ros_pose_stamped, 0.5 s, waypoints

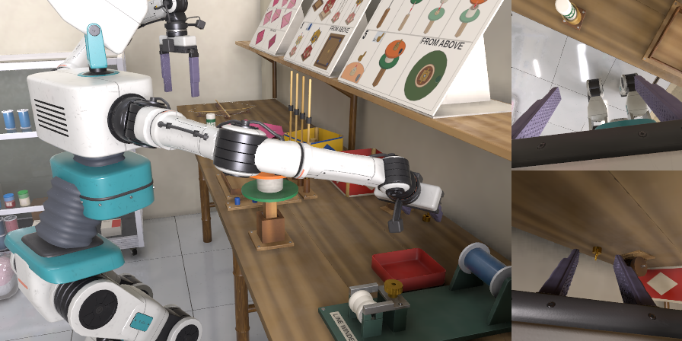R 476 -694 36, 79 10 -60, -13 99 0, 60. L 380 80 248, 0 0 -100, 0 -100 0, 128. Base. Camera -512 -1135 514, 66 67 -34, 70 -71 -2
right_pose: {position: {x: 0.4760, y: -0.6941, z: 0.0355}, orientation: {x: -0.057, y: 0.893, z: 0.028, w: 0.445}}
right_gripper: {position: 0.0600}
left_pose: {position: {x: 0.3802, y: 0.0804, z: 0.2483}, orientation: {x: 1.000, y: 0.000, z: 0.000, w: 0.000}}
left_gripper: {position: 0.1280}
base: {forward: 0.0000, left: 0.0000, turn_left: 0.000}

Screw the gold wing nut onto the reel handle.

right_pose: {position: {x: 0.4536, y: -0.6967, z: 0.0528}, orientation: {x: -0.057, y: 0.894, z: 0.028, w: 0.444}}
left_pose: {position: {x: 0.3803, y: 0.0803, z: 0.2481}, orientation: {x: 1.000, y: 0.000, z: 0.000, w: 0.000}}
base: {forward: -0.0001, left: 0.0000, turn_left: 0.000}
